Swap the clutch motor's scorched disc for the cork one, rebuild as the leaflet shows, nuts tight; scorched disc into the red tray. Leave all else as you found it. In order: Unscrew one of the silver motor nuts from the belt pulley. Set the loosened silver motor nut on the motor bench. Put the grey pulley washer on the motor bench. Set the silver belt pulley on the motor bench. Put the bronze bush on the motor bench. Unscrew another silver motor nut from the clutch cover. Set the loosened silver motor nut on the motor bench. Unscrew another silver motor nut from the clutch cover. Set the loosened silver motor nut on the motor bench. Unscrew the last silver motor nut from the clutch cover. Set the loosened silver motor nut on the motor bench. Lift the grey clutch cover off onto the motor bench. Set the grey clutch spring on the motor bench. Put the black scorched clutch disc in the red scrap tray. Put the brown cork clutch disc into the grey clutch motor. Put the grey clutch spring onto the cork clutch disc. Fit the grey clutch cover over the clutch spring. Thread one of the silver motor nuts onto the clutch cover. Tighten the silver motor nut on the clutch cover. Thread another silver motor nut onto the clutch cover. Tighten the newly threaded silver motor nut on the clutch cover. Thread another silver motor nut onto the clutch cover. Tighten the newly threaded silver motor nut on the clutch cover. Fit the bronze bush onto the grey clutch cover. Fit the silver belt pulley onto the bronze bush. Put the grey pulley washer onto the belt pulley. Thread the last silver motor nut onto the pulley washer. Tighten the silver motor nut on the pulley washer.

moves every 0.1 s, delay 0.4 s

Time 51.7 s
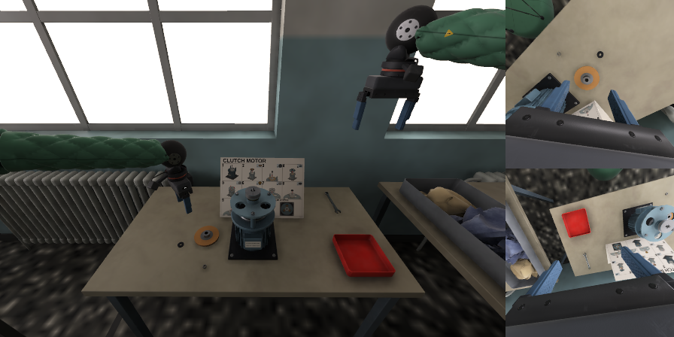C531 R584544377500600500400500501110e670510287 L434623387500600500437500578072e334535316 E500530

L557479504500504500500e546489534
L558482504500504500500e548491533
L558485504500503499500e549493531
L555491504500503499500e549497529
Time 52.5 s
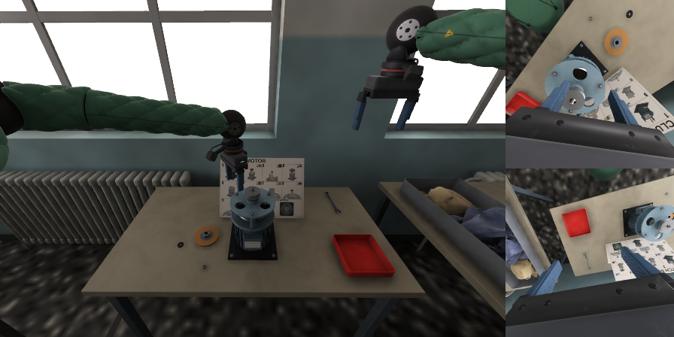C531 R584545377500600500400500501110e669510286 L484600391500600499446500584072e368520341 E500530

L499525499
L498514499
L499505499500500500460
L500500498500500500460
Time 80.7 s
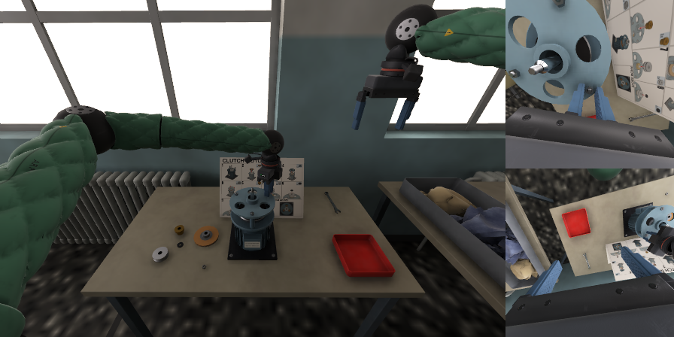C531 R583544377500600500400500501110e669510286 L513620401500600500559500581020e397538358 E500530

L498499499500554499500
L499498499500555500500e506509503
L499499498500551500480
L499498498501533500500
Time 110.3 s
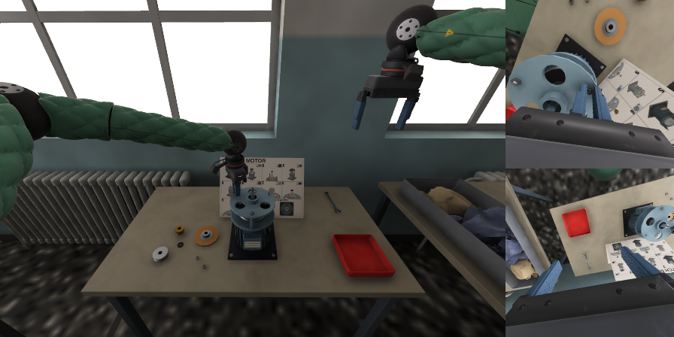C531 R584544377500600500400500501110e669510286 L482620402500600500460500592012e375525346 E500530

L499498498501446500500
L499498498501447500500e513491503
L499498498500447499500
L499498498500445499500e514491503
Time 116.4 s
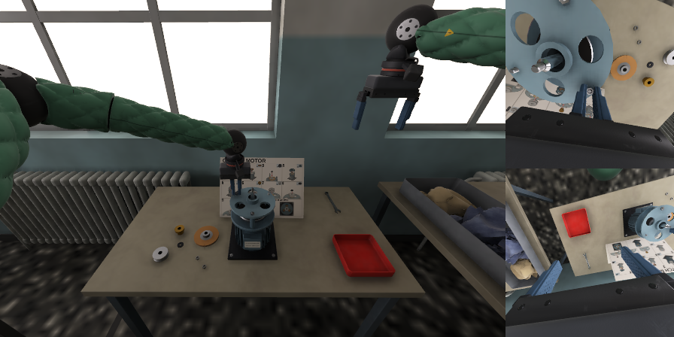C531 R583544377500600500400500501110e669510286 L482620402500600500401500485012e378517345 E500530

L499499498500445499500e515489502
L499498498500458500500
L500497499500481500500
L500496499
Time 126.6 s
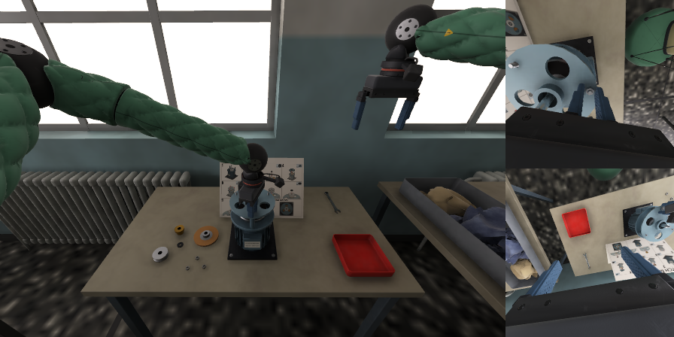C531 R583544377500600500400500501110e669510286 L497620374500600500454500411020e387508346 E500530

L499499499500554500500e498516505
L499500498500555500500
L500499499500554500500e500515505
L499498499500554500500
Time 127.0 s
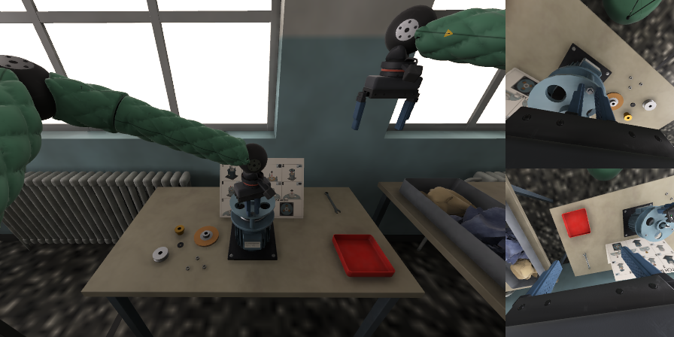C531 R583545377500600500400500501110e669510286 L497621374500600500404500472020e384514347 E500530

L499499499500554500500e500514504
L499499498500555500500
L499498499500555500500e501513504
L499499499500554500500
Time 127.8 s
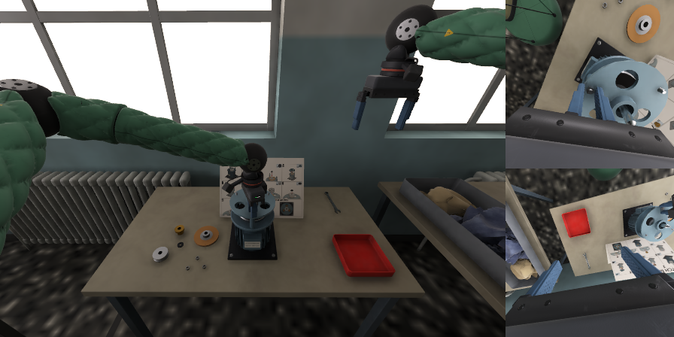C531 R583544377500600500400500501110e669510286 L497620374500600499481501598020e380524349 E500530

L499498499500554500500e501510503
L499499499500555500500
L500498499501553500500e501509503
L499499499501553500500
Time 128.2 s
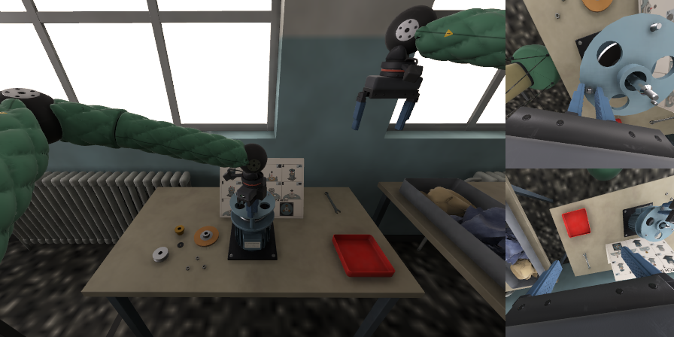C531 R583545377500600500400500501110e669510286 L497621374500600499560500580020e379528349 E500530

L499499499500554500500e502510503
L499499498500554500500
L499498499500552500480e502509503
L499499499500535500500
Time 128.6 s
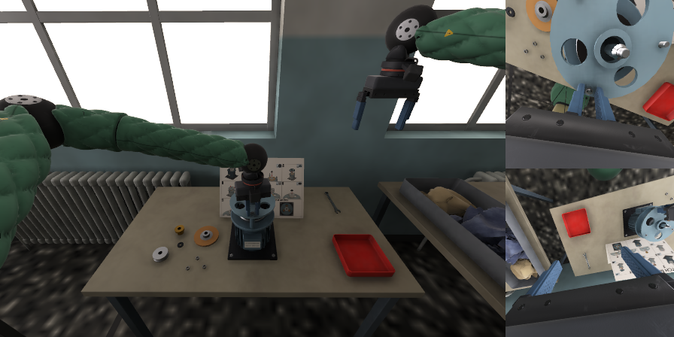C531 R583545377500600500400500501110e669510286 L497620374500600500600500509020e378531350 E500530

L499499499500513500500
hold
L499499498500498500500
L499499498500481499500
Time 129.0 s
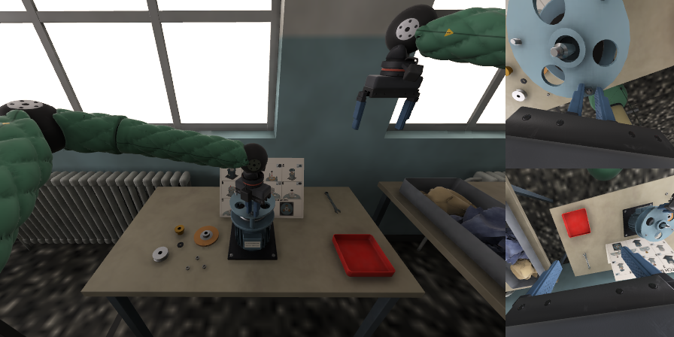C531 R583545377500600500400500501110e669510286 L497620374500600500575500433015e377534350 E500530

L499499498500460499500e503499501
L499499498500448500500
L499499498500445500500e505497502
L500499498500445500500
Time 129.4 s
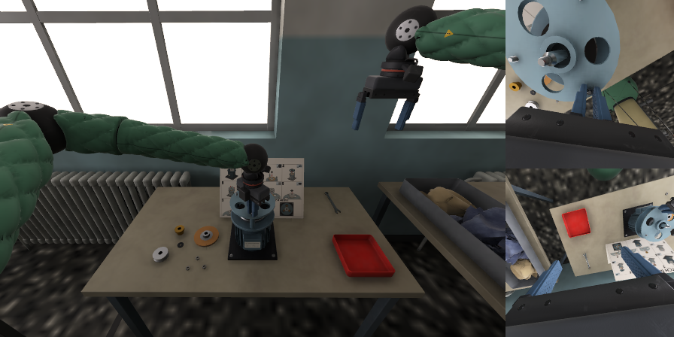C531 R583545377500600500400500501110e669510286 L497621374499600500567500426012e377534350 E500530

L500499498500446500500e505496502
L500499498500446499500
L500499498500446499500e506498502
L500499498500445499500e507496502
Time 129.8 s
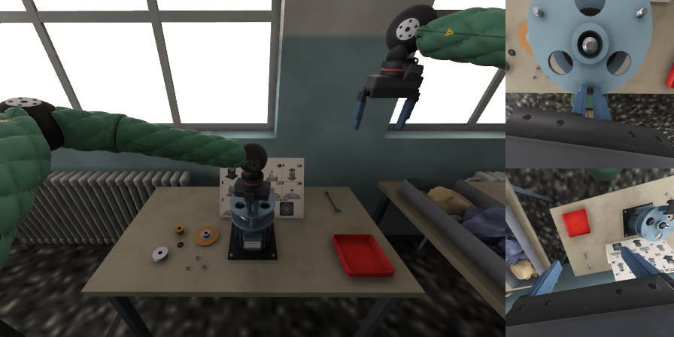C531 R583544377500600500400500501110e669510286 L497620374500600500599500488012e378532350 E500530

L500499498500446499500e507496502
L500499498500445499500
L500499498500445499500e507497502
L500499499499445499500e506494501
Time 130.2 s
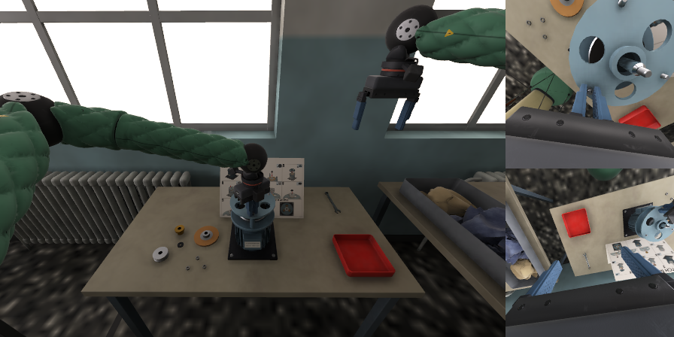C531 R584545377500600500400500501110e669510286 L497620374500600500576500565012e379529349 E500530

L501499499500446499500
L501499499500446500500e506496502
L501499499500445499500e508494502
L500499499500445499500
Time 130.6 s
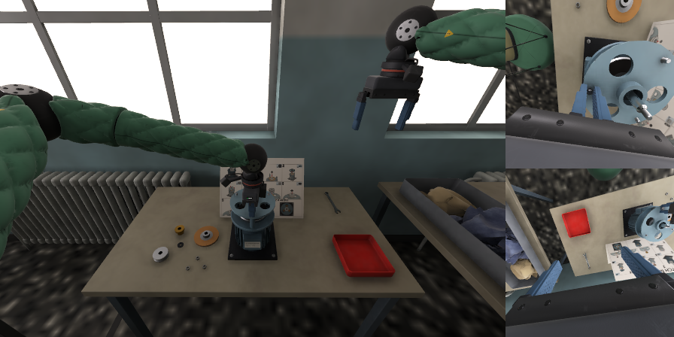C531 R584545377500600500400500501110e670510286 L497620374500600500503500600012e380525349 E500530

L500499499500445499500e507494501
L500499499500445499500
L500499499500445500500e509492501
L500499499500446500500
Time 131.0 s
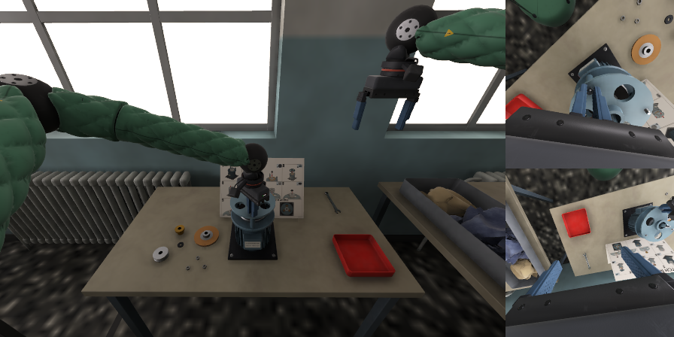C531 R584545377500600500400500501110e670510287 L497620374500600500429500571012e382521349 E500530

L500499499501446500500e509492501
L500499499501446500500e510490501
L500499499500445499500
L500499499500446499500e509490500
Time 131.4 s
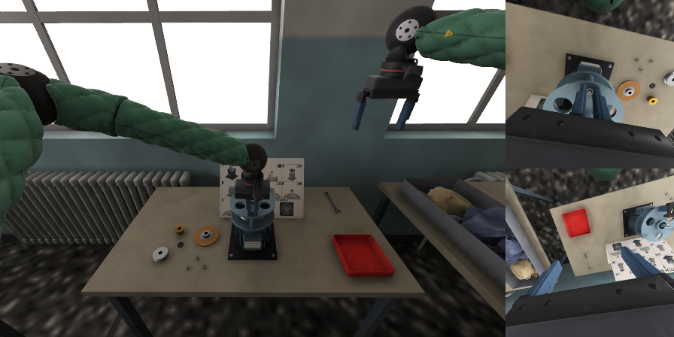C531 R584545377500600500400500501110e669510287 L497620374500600500400500494012e384516348 E500530

L499499499500460500500
L499499499500482500500
hold
hold
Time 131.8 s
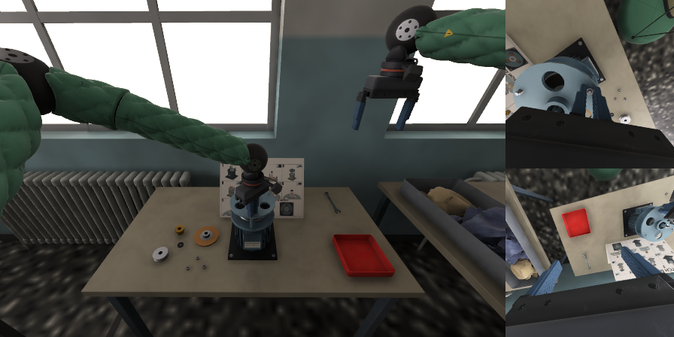C531 R583545377500600500400500501110e669510287 L497620374500600500429500430012e386511347 E500530

L499499499501500500510
L499499499501500500508
hold
hold
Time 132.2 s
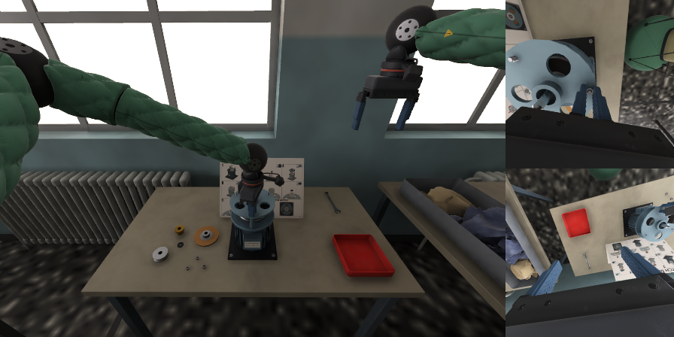C531 R583545377500600500400500501110e669510287 L497620374500600500469500405012e388507346 E500530

L499498499500506500500
L499498499500526500500
L499499499500545500500e496517506
L499499499500553500500
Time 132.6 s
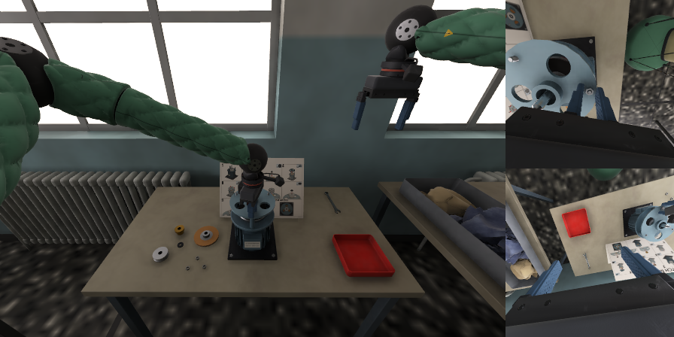C531 R583545377500600500400500501110e669510286 L497620374500600500469500405020e388507346 E500530

L499499499500554500500e497518506
L499499499500555500500
L499499499500554500500e498517505
L499499499500554500500
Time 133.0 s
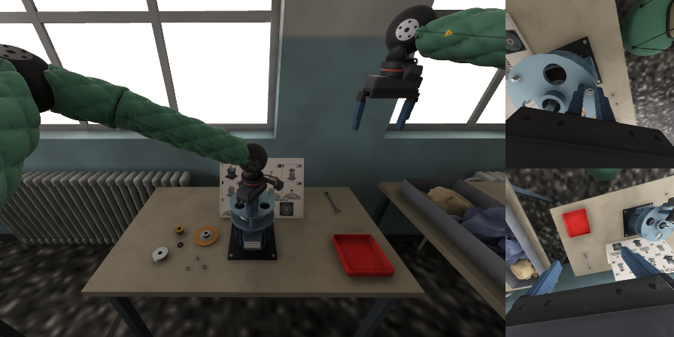C531 R583545377500600500400500501110e669510287 L497620374500600500437500423020e386510347 E500530

L499499498500553500500e500516505
L499499498500554500500
L499498499500555500500e501515505
L499499499500555500500
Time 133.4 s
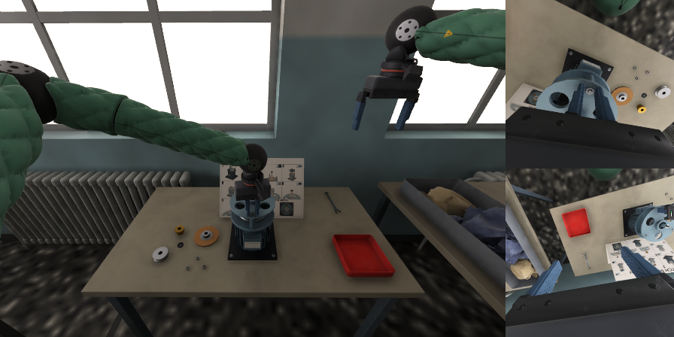C531 R583545377500600500400500501110e669510286 L497620374500600500400500496020e383516348 E500530

L500498499500555500500e500512504
L499499499500553500500
L499499499500554500500e501512504
L499499499501554500500
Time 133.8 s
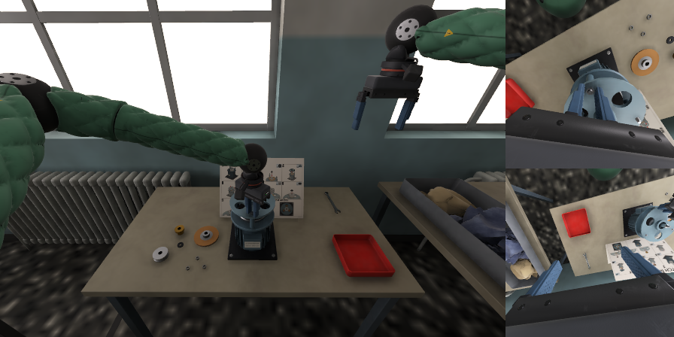C531 R583545377500600500400500501110e669510286 L497620374500600500428500570020e381521348 E500530

L499499499501555500500e502512504
L499499498500553500500
L499498499500553500500e501511503
L499499499500555500500
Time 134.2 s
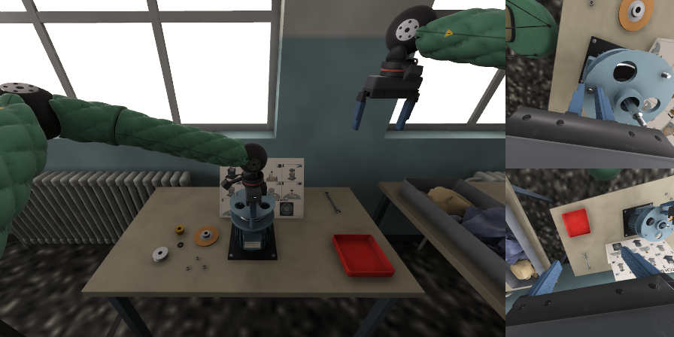C531 R583545377500600500400500501110e669510286 L497620374500600499503501600020e380526349 E500530

L499499499500554500500e501510503
L499499499500554500500
L499499499500554500500e502509503
L499499499500555500500
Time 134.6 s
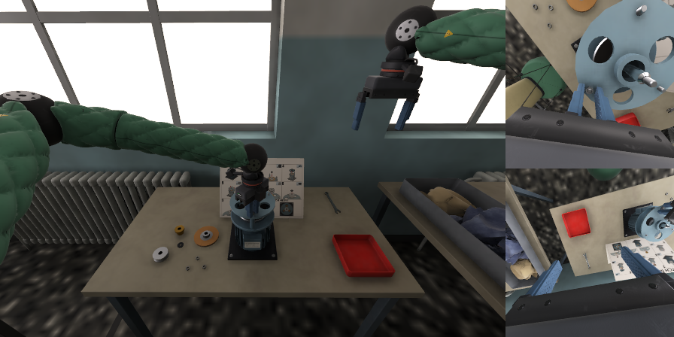C531 R583545377500600500400500501110e669510286 L497620374500600500569500572020e378529349 E500530

L499498499501553500500e502509503
L499499499500552500480
L499499498500533500500
hold
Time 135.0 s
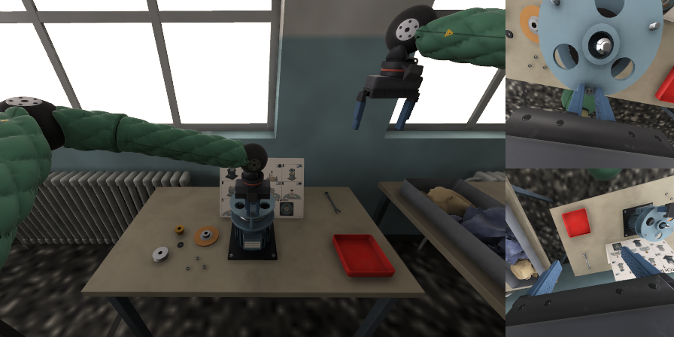C531 R583545377500600500400500501110e669510286 L497620374500600499599500486020e378532350 E500530

L499499498500502499500
L499499498500498499500e502501501
L499499498500479500500e505498502
L499499498500457500500
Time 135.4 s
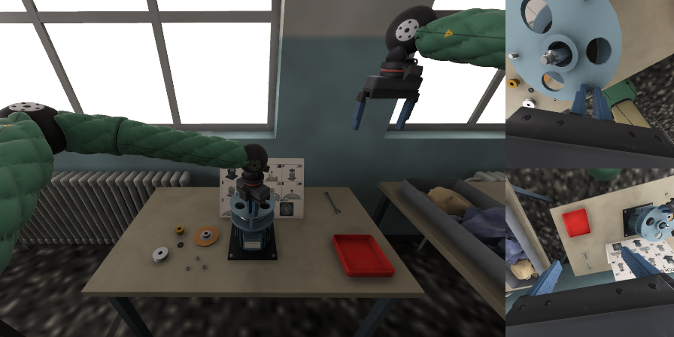C531 R583545377500600500400500501110e669510286 L497620374499600500568500426013e377535350 E500530

L499499498499446500500e504498502
L499499498499446500500
L500499498500445500500e505496502
L500499498500445500500
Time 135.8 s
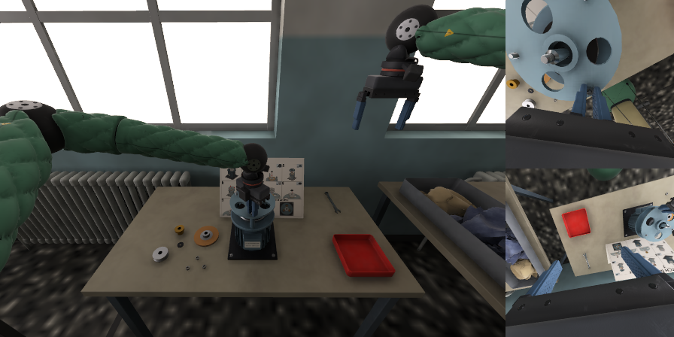C531 R583545377500600500400500501110e669510286 L497620374500600500575500434012e377534350 E500530

L500499498500445500500e505497502
L500499498500445499500
L500499498500444499500e507497502
L500499498500445500500
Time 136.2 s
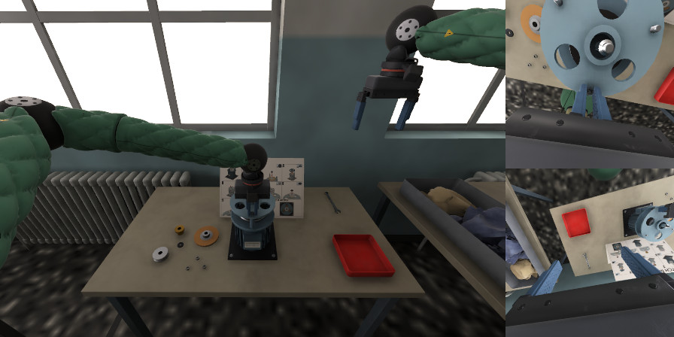C531 R583545377500600500400500501110e669510286 L497620374500600500600500510012e378531350 E500530

L500499498500445500500e507494502
L501499499500445499500
L501499499500446499500e507496502
L500499499500444499500
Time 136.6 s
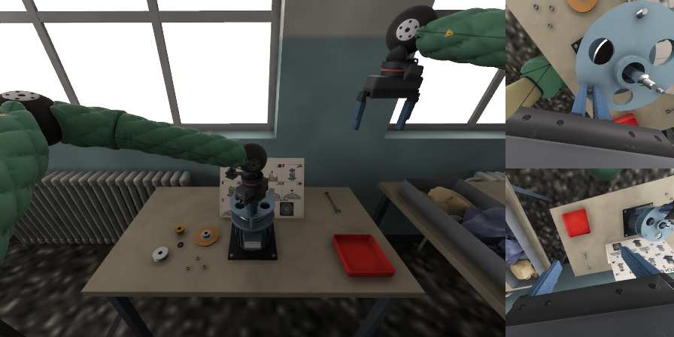C531 R584545377500600500400500501110e670510286 L497620374500600500560500580012e379528349 E500530

L500499499500445499500e506494501
L500499499500446499500
L500499499500446500500e506493501
L500499499500445500500
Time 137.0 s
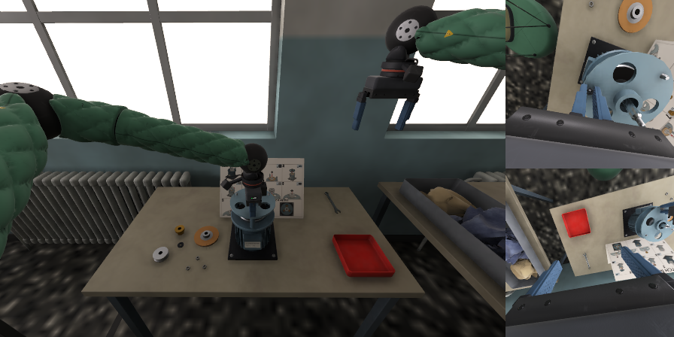C531 R584545377500600500400500501110e670510286 L497620374500600500481500598012e380524349 E500530

L500499499501445500500e508493501
L500499500501445499500
L500499500501447499500e509492501
L500499500500446500500
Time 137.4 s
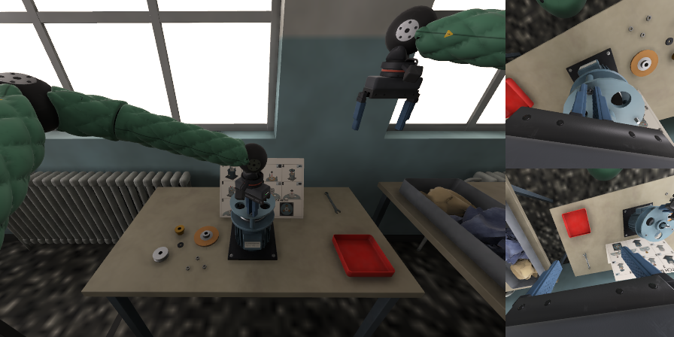C531 R584545377500600500400500501110e669510287 L497620374500600500415500552012e382520348 E500530

L500499499500445500500e510490501
L500499499501445500500
L499499499501446500500e510490500
L499499499501462499500
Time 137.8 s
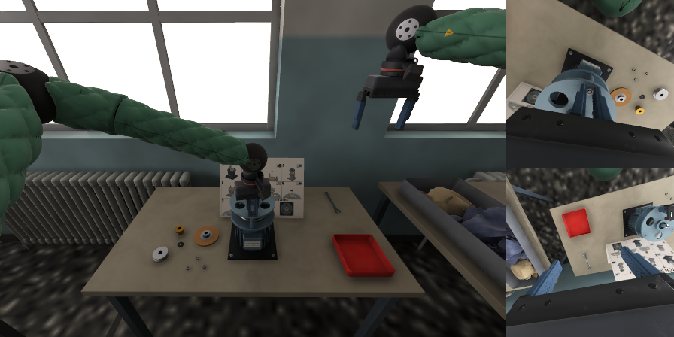C531 R583544377500600500400500501110e669510287 L497620374500600500402500482012e384515348 E500530

L499499499500483499500
hold
hold
L499499499500501500510
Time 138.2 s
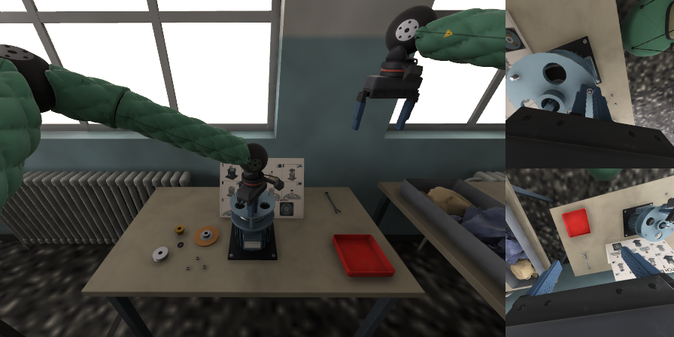C531 R583545377500600500400500501110e669510287 L497620374499600500446500416012e387509347 E500530

L499499499500501500508
hold
L499498499
L499498499500507500500
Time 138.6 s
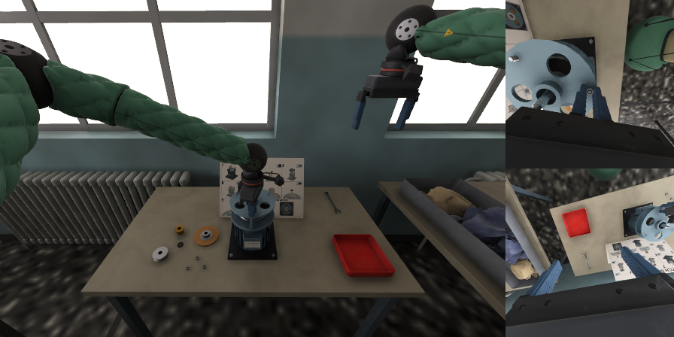C531 R583544377500600500400500501110e669510287 L497620374500600500469500405012e387508346 E500530

L499498499500527500500e500510505
L499499499500546500500
L499499499500553500500e497518506
L499499499500554500500
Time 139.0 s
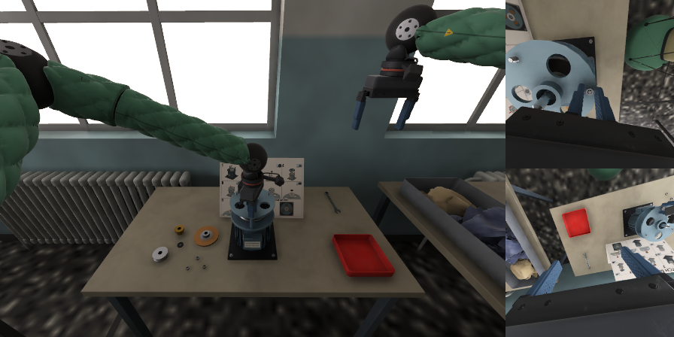C531 R583544377500600500400500501110e669510286 L497620374500600500468500405020e387508346 E500530

L500499499500554500500e496516505
L499499498500555500500
L499498498500555500500e498516505
L499499499500555500500
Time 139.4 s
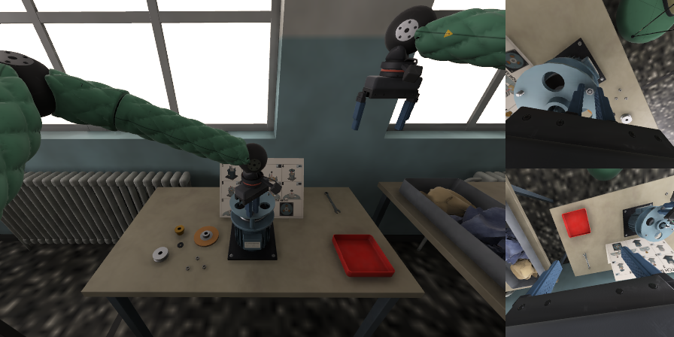C531 R583545377500600500400500501110e669510287 L497620374500600500421500439020e385512347 E500530

L499499499500553500500e499513504
L499500499500554500500
L499499499500555500500e499514504
L499498499500555500500
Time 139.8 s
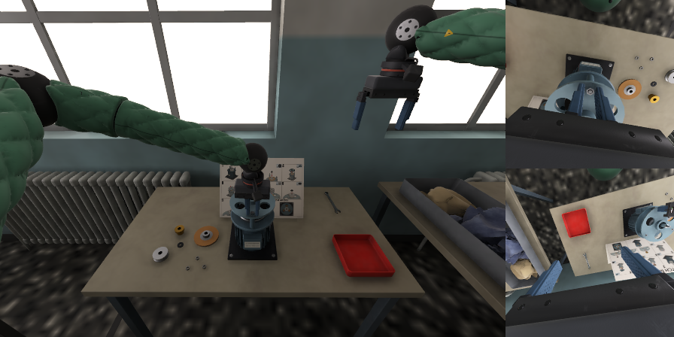C531 R583545377500600500400500501110e669510286 L497620374500600500402500518020e382518348 E500530

L499498499500555500500e500513504
L499499499500554500500
L499499499500555500500e501512504
L499499499500554500500
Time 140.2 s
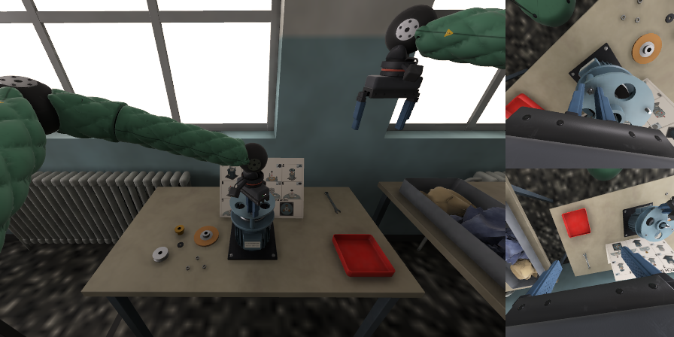C531 R583545377500600500400500501110e669510286 L497620374500600500446500584020e381523349 E500530

L499499499500555500500e500510503
L499499498500554500500
L499498498500554500500e501510503
L499499499500554499500
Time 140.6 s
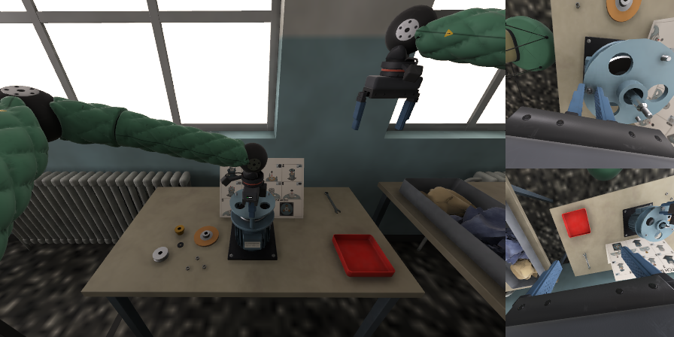C531 R583545377500600500400500501110e669510286 L497620374500600499525501597020e379527349 E500530

L499499499500555499500e502510503
L499499499501555500500
L499498499501553500500e502509503
L499499499500553500500
